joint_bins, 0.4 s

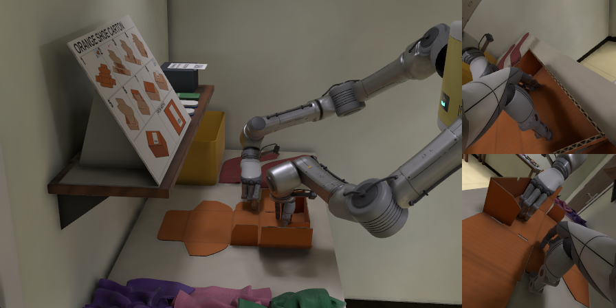R joints 33 45 -40 73 99 -66 -79, 603 -301 12, 1 10 -99, 6 99 10, 39, tips 13 12 126, 17 86 128, 7 47 80, -11 44 71. L joints 44 12 -67 83 63 -54 -32, 513 -142 17, 1 -2 -100, 13 99 -2, 99, tips 9 6 134, 25 -109 135, 7 -108 135, -11 -110 131. Torso joints 850. Base. Camera 673 1338 803, 0 -94 -35, -100 -1 1

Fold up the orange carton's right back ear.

128 133 129 139 127 128 137 59 128 130 128 128 128 128 128 128 128 128 128 128 128 128 128 128 128 128 128 254 128 128 128 128 128 128 127 127 128 128 128 128 128 128 128 128
